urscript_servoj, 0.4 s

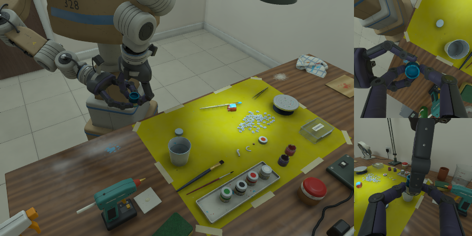R joints 67 -12 -94 63 -2 -3 157, 424 282 962, 25 94 -21, 97 -26 1, 23, tips 0 -19 145, 0 20 146. L joints 127 -9 142 83 65 44 103, 427 289 973, -14 -18 -97, 25 95 -21, 24, tips 0 19 145, 0 -21 146. Torso joints 474. Camera 923 525 1396, -71 -16 -68, -23 97 1
servoj([1.1683, -0.2082, -1.6369, 1.0984, -0.0266, -0.0595, 2.7456]) # right
rq_move(209) # right
set_thumb([0.000, -0.019, 0.145]) # right
set_index([0.000, 0.020, 0.146]) # right
servoj([2.2225, -0.1551, 2.4795, 1.4479, 1.1362, 0.7627, 1.8016]) # left
rq_move(207) # left
set_thumb([0.000, 0.019, 0.145]) # left
set_index([0.000, -0.021, 0.146]) # left
set_torso([0.474])

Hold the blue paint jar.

servoj([1.1684, -0.2070, -1.6367, 1.0999, -0.0262, -0.0607, 2.7457]) # right
rq_move(239) # right
set_thumb([0.000, 0.004, 0.134]) # right
set_index([0.000, -0.014, 0.129]) # right
servoj([2.2205, -0.1532, 2.4790, 1.4460, 1.1352, 0.7630, 1.8009]) # left
rq_move(162) # left
set_thumb([0.000, 0.032, 0.145]) # left
set_index([0.000, -0.032, 0.146]) # left
